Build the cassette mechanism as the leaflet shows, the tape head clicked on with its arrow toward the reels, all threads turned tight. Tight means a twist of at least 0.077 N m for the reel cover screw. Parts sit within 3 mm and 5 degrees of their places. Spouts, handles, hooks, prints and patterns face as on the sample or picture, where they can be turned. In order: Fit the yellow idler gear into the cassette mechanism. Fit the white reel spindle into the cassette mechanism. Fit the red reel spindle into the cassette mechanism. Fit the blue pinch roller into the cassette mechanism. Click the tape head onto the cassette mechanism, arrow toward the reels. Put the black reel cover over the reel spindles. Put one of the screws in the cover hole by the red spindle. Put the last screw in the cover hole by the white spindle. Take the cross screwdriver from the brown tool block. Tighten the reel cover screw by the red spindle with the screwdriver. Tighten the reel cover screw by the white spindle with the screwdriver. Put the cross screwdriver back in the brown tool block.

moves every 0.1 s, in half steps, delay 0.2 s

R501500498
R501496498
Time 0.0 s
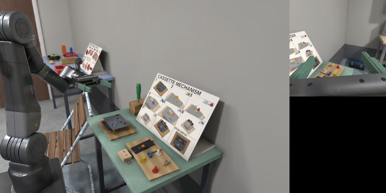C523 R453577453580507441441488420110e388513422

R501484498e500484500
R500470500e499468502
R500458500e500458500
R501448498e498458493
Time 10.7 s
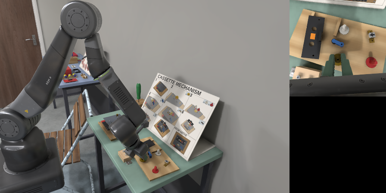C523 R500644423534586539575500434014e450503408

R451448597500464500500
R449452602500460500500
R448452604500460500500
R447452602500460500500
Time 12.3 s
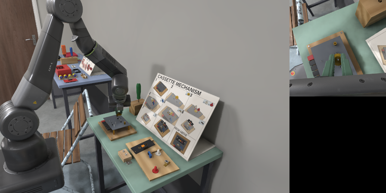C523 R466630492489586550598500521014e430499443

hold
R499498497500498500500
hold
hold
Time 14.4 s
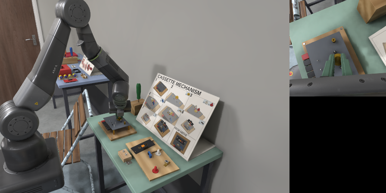C523 R466635492489586550598500522014e433501444

R498512499
R498510499
R499502497
hold
hold
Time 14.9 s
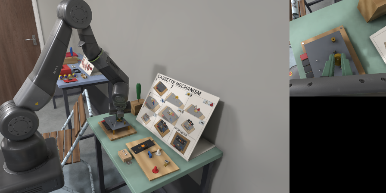C523 R466637492489586550598500522014e434502445

R498500499500500500512
hold
hold
hold
R499496497
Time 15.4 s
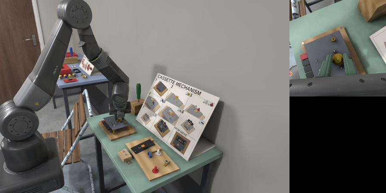C523 R466637492489586550598500522026e435502445

R502480494
R510464487500502500500
R530462462501504498500
R554472435503506499500
R571486418502508501500
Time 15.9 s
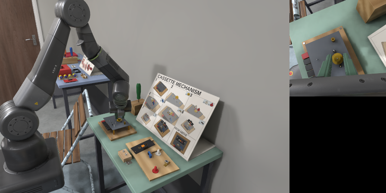C523 R468632490489586550598500521026e432499441

R576500412502508501500
R576510412502508501500
R576510412500510500500
R573510413500510500500
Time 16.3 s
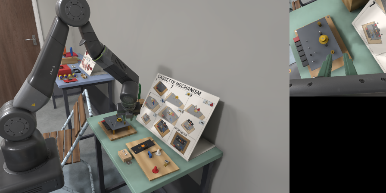C523 R483630472492585552599500515026e441501430

R573508413501508498500
R576510412501508498500
R575510414500508500500
R572512417502508501500
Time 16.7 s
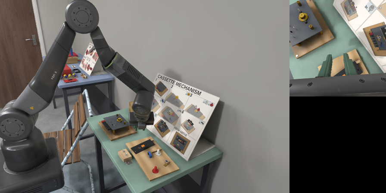C523 R500633453495584553600500509026e451506420

R565514423502508501500
R548518444501506498500
R528520468499504497500
R509512488
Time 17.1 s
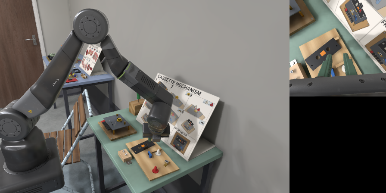C523 R515636436498584555600501503026e460512411

hold
R497498501
hold
hold
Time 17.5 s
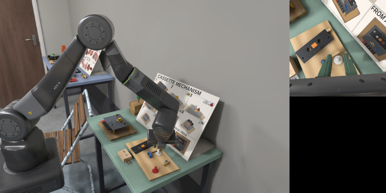C523 R517638433499584554600500502026e462514410

hold
hold
R497498503
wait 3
R498510499
R496520499
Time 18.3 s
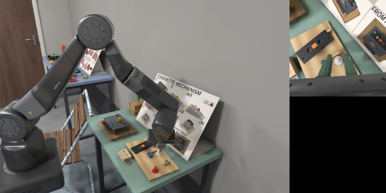C523 R517638433499584554600500502026e462514411

R496522499
R498520499
R497518501
R497516501
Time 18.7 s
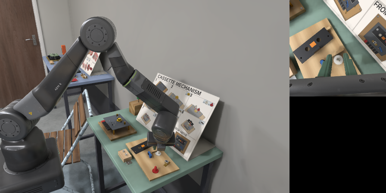C523 R517642433499584554600500502026e464516410

R497508501500500500500
hold
hold
R498500499500500500481
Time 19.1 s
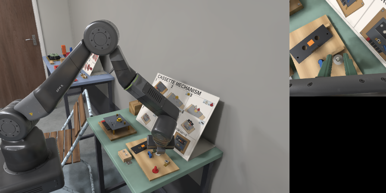C523 R517645433499584554600500502026e466518410

hold
hold
R497498501
hold
hold
